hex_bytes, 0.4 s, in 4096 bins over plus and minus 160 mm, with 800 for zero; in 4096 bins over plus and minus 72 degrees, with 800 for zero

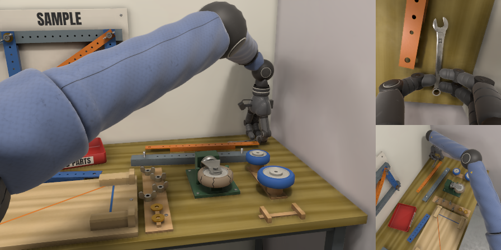R 253 430 1163, -2 100 6, -25 -6 97, 5, tips 0 -16 158, 15 12 160, -15 11 160. Base. Camera 434, -1 30 95, 100 2 0

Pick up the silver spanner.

80780D782800800800FFF8008238008007ED7FA8007F27FC800800800
